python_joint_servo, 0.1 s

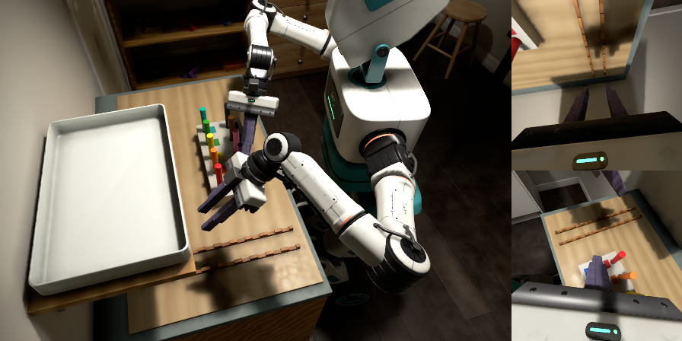R joints 107 18 -83 106 -81 64 19, 399 120 183, 17 55 -82, 95 -30 0, 0. L joints 135 70 -111 127 -105 82 -111, 496 329 202, 66 15 -73, -22 98 0, 39. Torso joints 234. Base. Camera 403 792 929, -3 -64 -77, -100 4 0
right.servo_j([1.873, 0.313, -1.443, 1.845, -1.422, 1.118, 0.340])
right.gripper.move(0.000)
left.servo_j([2.354, 1.215, -1.943, 2.212, -1.840, 1.429, -1.944])
left.gripper.move(0.039)
torso.move(0.234)
base.move(0.000, 0.000, 0.000)

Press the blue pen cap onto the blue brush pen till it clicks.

right.servo_j([1.883, 0.316, -1.462, 1.849, -1.417, 1.100, 0.340])
